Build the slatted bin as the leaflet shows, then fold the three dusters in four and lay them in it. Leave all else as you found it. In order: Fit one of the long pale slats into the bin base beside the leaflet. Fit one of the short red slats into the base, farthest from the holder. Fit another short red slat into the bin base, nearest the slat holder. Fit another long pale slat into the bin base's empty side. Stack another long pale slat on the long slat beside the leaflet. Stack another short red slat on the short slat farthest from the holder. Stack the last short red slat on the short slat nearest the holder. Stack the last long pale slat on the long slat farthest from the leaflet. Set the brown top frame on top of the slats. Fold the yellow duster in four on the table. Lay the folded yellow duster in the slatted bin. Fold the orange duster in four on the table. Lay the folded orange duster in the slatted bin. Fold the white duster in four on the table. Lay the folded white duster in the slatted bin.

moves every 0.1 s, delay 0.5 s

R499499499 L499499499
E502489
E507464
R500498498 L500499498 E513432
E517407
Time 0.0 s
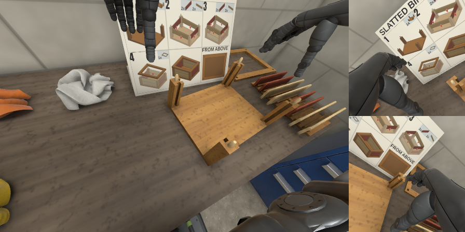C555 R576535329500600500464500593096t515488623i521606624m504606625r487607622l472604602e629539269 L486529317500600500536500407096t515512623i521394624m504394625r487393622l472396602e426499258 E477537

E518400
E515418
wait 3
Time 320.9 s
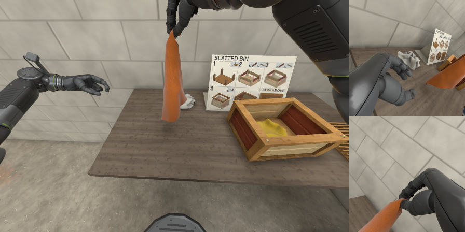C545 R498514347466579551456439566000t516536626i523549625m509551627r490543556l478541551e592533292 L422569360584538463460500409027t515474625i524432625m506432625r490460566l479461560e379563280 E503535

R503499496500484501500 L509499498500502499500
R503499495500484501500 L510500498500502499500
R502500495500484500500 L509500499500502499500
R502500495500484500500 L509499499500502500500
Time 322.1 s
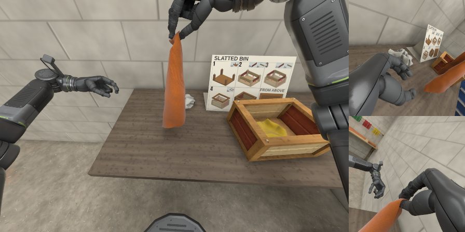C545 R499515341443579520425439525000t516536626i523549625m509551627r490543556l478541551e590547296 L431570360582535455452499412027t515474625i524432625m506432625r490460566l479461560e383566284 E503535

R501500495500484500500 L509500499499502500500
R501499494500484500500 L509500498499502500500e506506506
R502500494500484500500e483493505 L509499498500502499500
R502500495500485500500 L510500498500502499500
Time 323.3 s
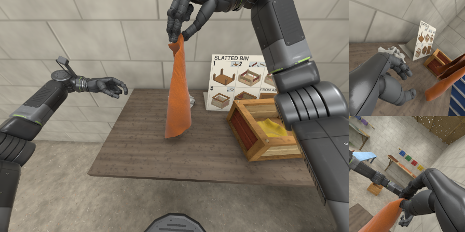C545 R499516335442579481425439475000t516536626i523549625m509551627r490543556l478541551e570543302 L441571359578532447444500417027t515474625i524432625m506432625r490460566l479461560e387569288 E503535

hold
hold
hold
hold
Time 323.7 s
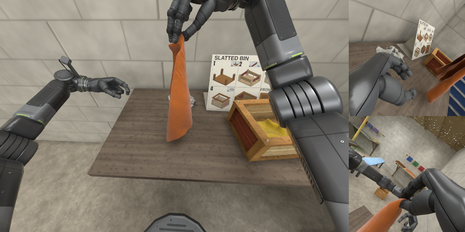C545 R499516334443579478427439470000t516536626i523549625m509551627r490543556l478541551e568542302 L442571359578532446443500418027t515474625i524432625m506432625r490460566l479461560e388568288 E503535

hold
hold
hold
hold
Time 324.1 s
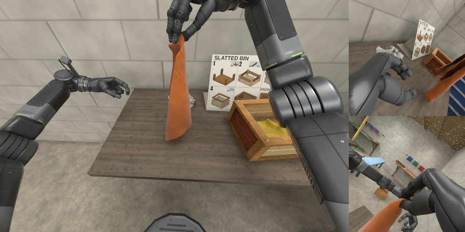C545 R499516334443579478426439470000t516536626i523549625m509551627r490543556l478541551e568542302 L442571359578532446443500418027t515474625i524432625m506432625r490460566l479461560e388568288 E503535

hold
R501500498
hold
hold
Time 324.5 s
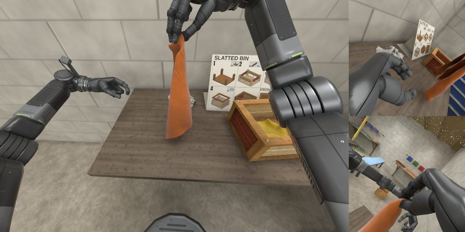C545 R499516334443579478426439470000t516536626i523549625m509551627r490543556l478541551e568542302 L442571359578532446443500418027t515474625i524432625m506432625r490460566l479461560e388568288 E503535

R502499498
hold
hold
hold
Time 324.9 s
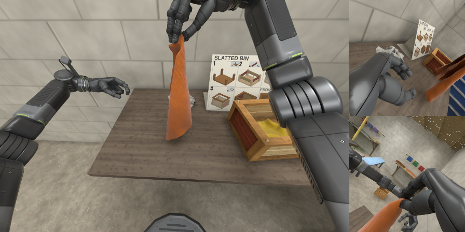C545 R499516334443579478426439470000t516536626i523549625m509551627r490543556l478541551e568542302 L442571359578532446443500418027t515474625i524432625m506432625r490460566l479461560e388568288 E503535

hold
hold
hold
hold
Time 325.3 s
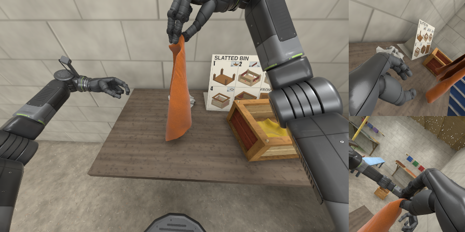C545 R500516334443579478426439470000t516536626i523549625m509551627r490543556l478541551e569542302 L442571359578532446443500418027t515474625i524432625m506432625r490460566l479461560e388568288 E503535

hold
hold
hold
hold
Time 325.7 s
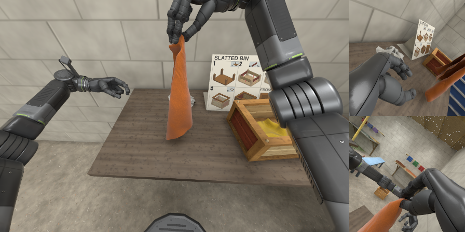C545 R500516334443579478426439470000t516536626i523549625m509551627r490543556l478541551e569542302 L442571359578532446443500418027t515474625i524432625m506432625r490460566l479461560e388568288 E503535

hold
hold
hold
hold
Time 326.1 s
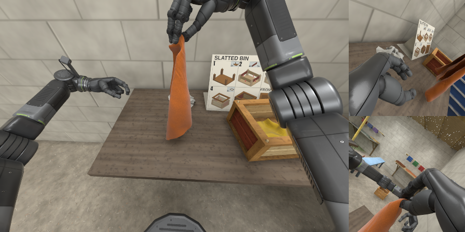C545 R500516334443579478426439470000t516536626i523549625m509551627r490543556l478541551e569542302 L442571359578532446443500418027t515474625i524432625m506432625r490460566l479461560e388568288 E503535

hold
hold
hold
hold
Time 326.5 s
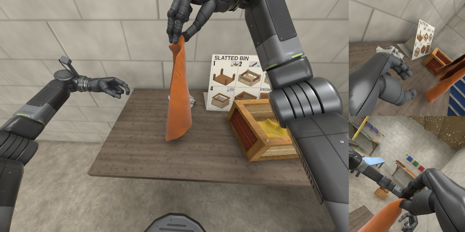C545 R500516334443579478426439470000t516536626i523549625m509551627r490543556l478541551e569542302 L442571359578532446443500418027t515474625i524432625m506432625r490460566l479461560e388568288 E503535

hold
hold
hold
hold
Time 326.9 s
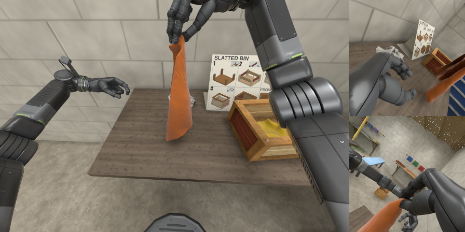C545 R500516334443579478426439470000t516536626i523549625m509551627r490543556l478541551e569542302 L442571359578532446443500418027t515474625i524432625m506432625r490460566l479461560e388568288 E503535

hold
L509498499501501499500t500499500i500501500m500501500
L518498499501503498500
L530498500502506498500
L538497501503508498500
L542497501503509497500
L543497501503509497500
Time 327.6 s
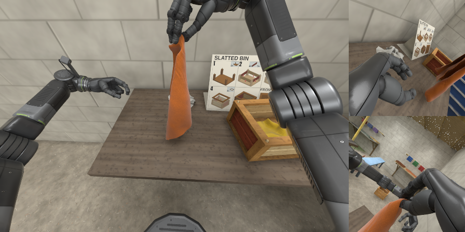C545 R500516334443579478426439470000t516536626i523549625m509551627r490543556l478541551e569542302 L442571359578532446443500418027t515474625i524432625m506432625r490460566l479461560e388569289 E503535

L542497500503508497500e527499518
L542496500504508497500e529497518
L542497500503508497500e534499518
L541497500503508497500e538502519
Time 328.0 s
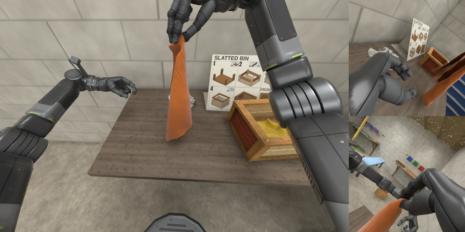C545 R500516334443579478426439470000t516536626i523549625m509551627r490543556l478541551e569542302 L454571359574531441436504423025t515473625i524433625m506433625r490460566l479461560e396570294 E503535

L535497500503507497500
L526498500502505498500
L514498499
hold
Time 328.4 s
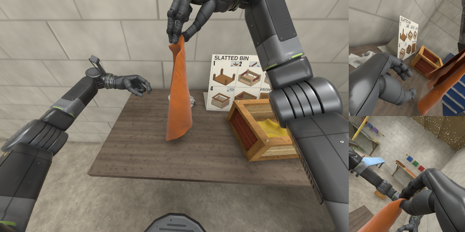C545 R499516334443579478426439470000t516536626i523549625m509551627r490543556l478541551e568542302 L470570360568531434428510431025t515473625i524433625m506433625r490460566l479461560e407570301 E503535

L500499498
hold
hold
L504499497501501499500t500502500i500499500m500499500
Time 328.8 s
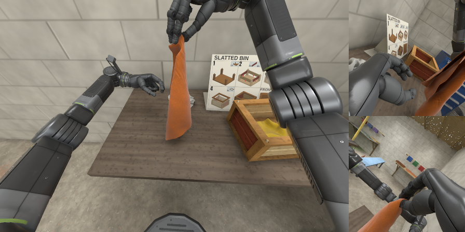C545 R499516334443579478426439470000t516536626i523549625m509551627r490543556l478541551e568542302 L482569360563531429423515438025t515473625i524433625m506433625r490460566l479461560e417570305 E503535

L508499494502502498500
L514499491504504496500
L517499489505504495500m500499500
L518500488505504494500
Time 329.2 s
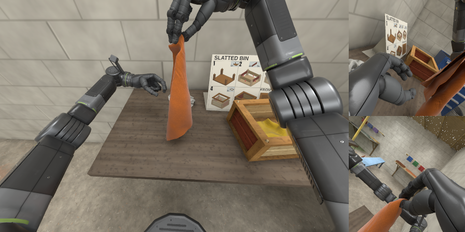C545 R499516334443579478426439470000t516536626i523549625m509551627r490543556l478541551e568542302 L482569360563531429423515438025t515473625i524433625m506433625r490460566l479461560e417570305 E503535

L518500487504504494500
L518500487504505494500
L518499487504504495500
L516501488504503496500
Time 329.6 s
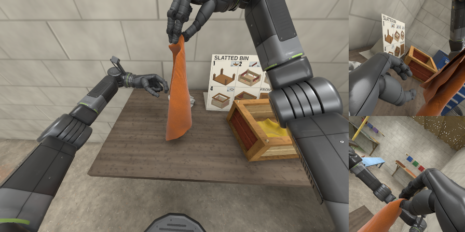C545 R499516334443579478426439470000t516536626i523549625m509551627r490543556l478541551e568542302 L486570358562531428421520442028t515475625i524432625m506432625r490460566l479461560e419572305 E503535

L513501488503502497500
L510502488
L508502489
L507502490
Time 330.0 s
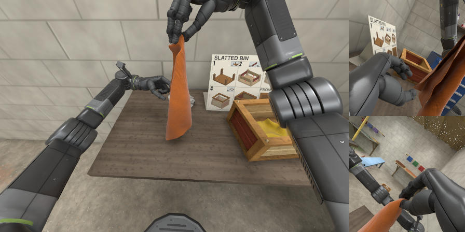C545 R499516334443579478426439470000t516536626i523549625m509551627r490543556l478541551e568542302 L493570353560530426420530448028t515475625i524432625m506432625r490460566l479461560e421576305 E503535

L508503490
L508503489
L507503490
L506502491
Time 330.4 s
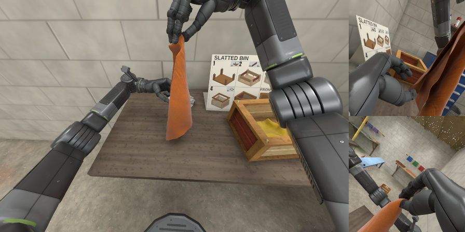C545 R499516334443579478426439470000t516536626i523549625m509551627r490543556l478541551e568542302 L497571349559531425420534451028t515475625i524432625m506432625r490460566l479461560e421580303 E503535

L505501493e498500500
hold
hold
hold
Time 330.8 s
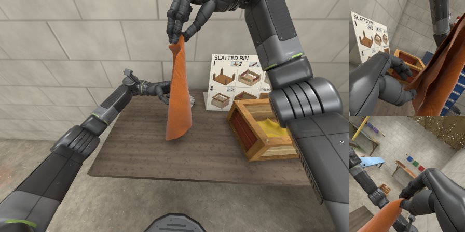C545 R499516334443579478426439470000t516536626i523549625m509551627r490543556l478541551e568542302 L500573345559531425420534451028t515475625i524432625m506432625r490460566l479461560e419583302 E503535

hold
Lt500494500i500505500m500505500
hold
Lt500494500i500505500m500505500
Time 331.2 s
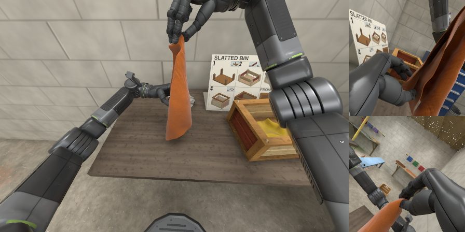C545 R499516334443579478426439470000t516536626i523549625m509551627r490543556l478541551e568542302 L502573343559531425420534451028t515475625i524432625m506432625r490460566l479461560e418583302 E503535

Lt500495500i500505500m500505500
Lt500495500i500505500m500505500
Lt500495500i500505500m500505500
Lt500495500i500505500m500506500
Lt500495500i500506500m500506500
Lt500495500i500506500m500506500
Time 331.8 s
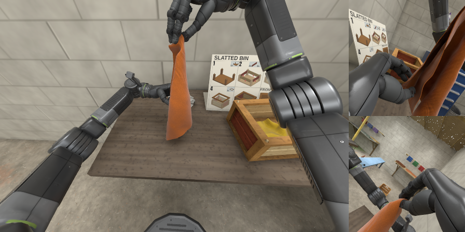C545 R499516334443579478426439470000t516536626i523549625m509551627r490543556l478541551e568542302 L502573343559531425420534451017t515469625i524437625m506437625r490460566l479461560e418583302 E503535

Lt500495500i500506500m500506500
Lt500493500i500506499m500506500
Li500506498m500506499
Lt500492497i499505498m499505497
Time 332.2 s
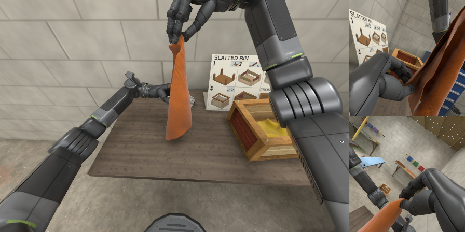C545 R499516334443579478426439470000t516536626i523549625m509551627r490543556l478541551e568542302 L502573343559531425420534451004t515463625i524444626m506444626r490460566l479461560e418583302 E503535

Lt501481494i497509497m498511495r500500498l500500498
Lt501474490i495512495m498514492r500500497
Lt502473490i495513495m499514493l501500497
Lr500500497
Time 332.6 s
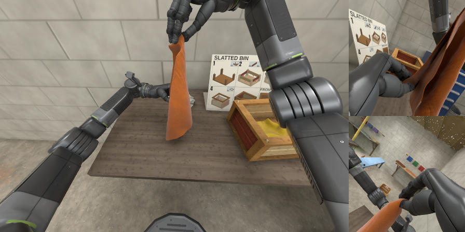C545 R499516334443579478426439470000t516536626i523549625m509551627r490543556l478541551e568542302 L502573343559531425420534451000t516461626i525449626m507448627r490460566l479461560e418583302 E503535

Lr500500497l501499497
Lr500500497
Lr500500497l500500498
Lr500500497l500500498
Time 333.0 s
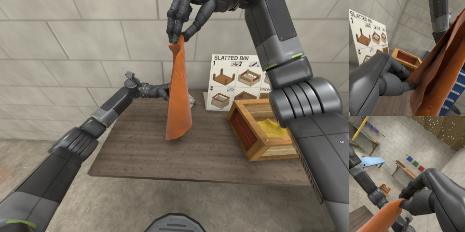C545 R499516334443579478426439470000t516536626i523549625m509551627r490543556l478541551e568542302 L502573343559531425420534451000t516459626i525450626m505451626r490460564l478461558e418583302 E503535

Ll500500498
Lr499499498l500499498
hold
Ll500499499
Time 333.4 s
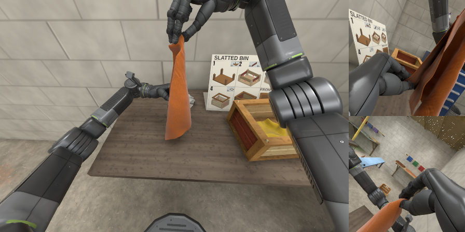C545 R499516334443579478426439470000t516536626i523549625m509551627r490543556l478541551e568542302 L502573343559531425420534451000t515459626i524450626m504452626r491460560l479460555e418583302 E503535

R501499498500501499500 L498498499501499501500r500499499l500499499
R503498497500504499500 L495498498502498502500
R505498496499507499500 L491497498504496503500r500498499
R508498496499510500500 L488497497505494504500
R509499495500512499500 L485496497506492506500
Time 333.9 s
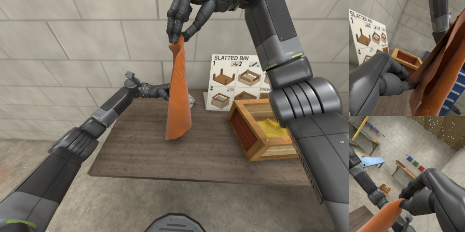C545 R499516334443579478426439470000t516536626i523549625m509551627r490543556l478541551e568542302 L502573343559531425420534451000t515459626i524450626m504452626r490459557l478459552e418583302 E503535

R510498495500514499500 L484495497507492506500
R510499495499515499500e528506492 L483494497507491507500
R510500495499514499500 L483493497507491507500
R510501495499514499500 L483493496507491507500
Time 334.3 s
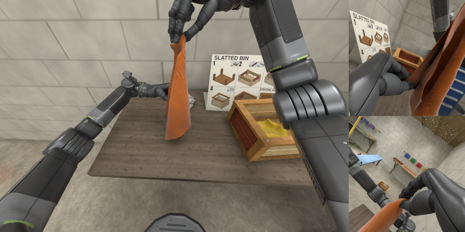C545 R501516333443580482423440477000t516536626i523549625m509551627r490543556l478541551e573545302 L499573343561536430421533448000t515459626i524450626m504452626r490458556l478458551e413582300 E503535

R509501495500514499500 L483492496508492506500
R509501495500515499500 L484492496507492506500
R509501495499515499500 L484491496507491507500
R509502495499514499500 L484491496507491507500
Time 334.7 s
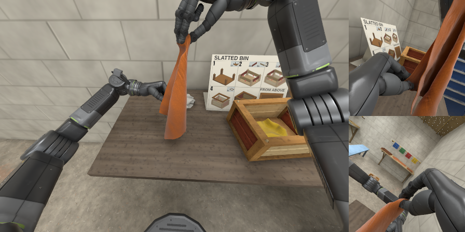C545 R505516332441581493420441493000t516536626i523549625m509551627r490543556l478541551e584547299 L492572343565548441425531442000t516459626i524450626m504453626r490457556l478458551e402580296 E503535

R509503496499514499500 L484491496508491507500
R508504496500515498500 L485490496508492507500e480484487
R508504496500515498500 L486489495507491507500
R507504496500514499500e519495486 L486489495507491506500
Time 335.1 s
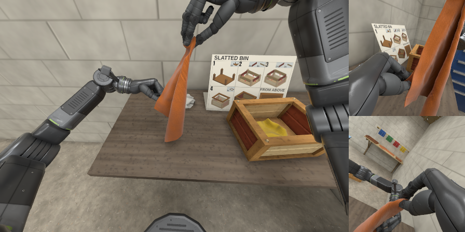C545 R508517331442582504419442510000t516536626i523549625m509551627r490543556l478541551e593549294 L486569342567559455429531436000t516459626i524450626m504453626r490457556l478458551e393576291 E503535

R507505496499514499500 L486489495507491507500
R507506496499514499500 L486488495508492507500
R506506496499515499500 L487488495507492507500
R506506497499515499500 L487487495507491507500
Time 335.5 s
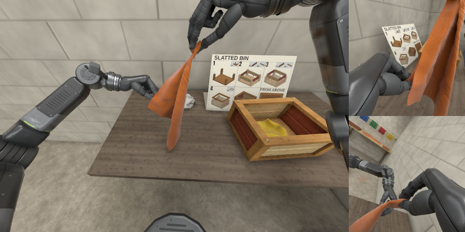C545 R511519331446583515421444526000t515536626i523549625m509551627r490543556l478541551e601549290 L480566342565569469434531431000t516459626i524450626m504453625r490457556l478458551e385569286 E503535

R505507497499514498500 L488487495507491507500
R505507497500514498500 L489486495508491506500
R504507497500515498500 L489487495508492506500
R503508497499515499500 L490486494507492507500
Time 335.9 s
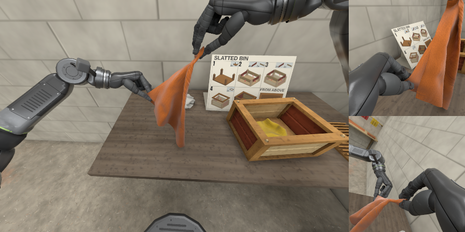C545 R514522330451584524428445542000t515536626i523549625m509551627r490543556l478541551e607547284 L474562341561578484440533427000t516459626i524450626m504453625r490457556l478458551e379564280 E503535

R503509498499515499500 L490486494507491507500
R503509498499514499500 L491485495507491507500
R502509498499514498500 L491486495507491507500
R501509498499514498500 L492485494507492507500
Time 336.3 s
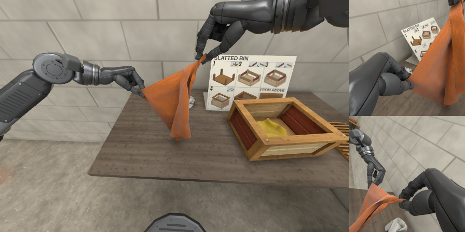C545 R516525330458585532436447556000t515536626i523549625m509551627r490543556l478541551e611545281 L469558340555583500446535423000t516459626i524450626m504453625r490457556l478458551e375559276 E503535

R500510498500515498500 L493485494508491507500
R500510498500515498500 L494484494508491507500
R499510498499515498500 L494484494507491507500
R499510498499514498500 L495484494507492506500
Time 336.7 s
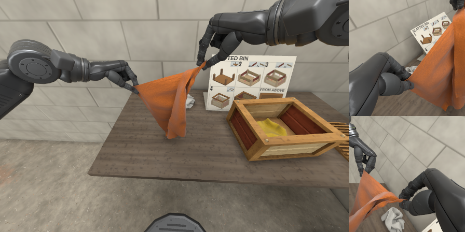C545 R517529330467586538448449569000t515536626i523549625m509551627r490543556l478541551e611542280 L465553339546588514452538421000t516459626i524449626m504454625r490457556l478458551e373555273 E503535

R498510498500514499500 L496485494507492506500
R498510499500514499500e487489508 L497486494507492506500
R497509499499513499500 L497486494506492506500
R498507499499510499500 L498489495505494505500
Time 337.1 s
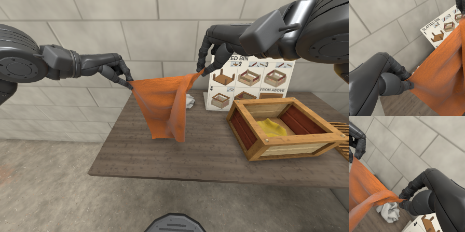C545 R517534330477587544462451578000t515536626i523549625m509551627r490543556l478541551e608539282 L461547338535589528458542419000t516458626i524449626m504454625r490457556l478458551e372551272 E503535

R498505498500507499500 L499491496504496504500t501475490
R500502499500504499500
L501497498501499501500
R501499499
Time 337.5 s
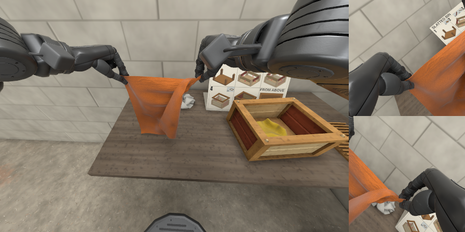C545 R517538330487588546477452584000t515536626i523548625m509551627r490543556l478541551e603535285 L459542336524588540464546419000t516458626i524449626m504454625r490457556l478458551e373548273 E503535

hold
hold
hold
hold
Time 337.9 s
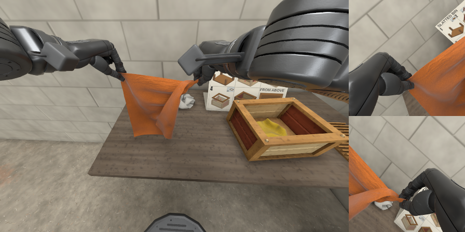C545 R516540330491588547482452586000t514536626i523548625m509551627r490543556l478541551e601534287 L459540336519588544466548419000t516458626i524449626m504454625r490457556l478458551e374547274 E503535

hold
hold
hold
hold
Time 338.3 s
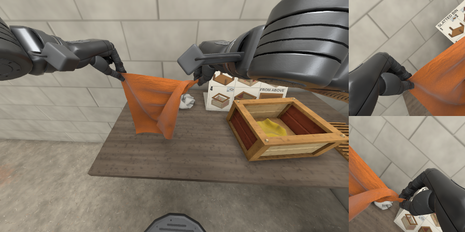C545 R516540330491588547482452586000t514536626i523548625m509551627r490543556l478541551e601534287 L459540336519588544466548419000t516458626i524449626m504454625r490457556l478458551e374547274 E503535

hold
hold
hold
hold
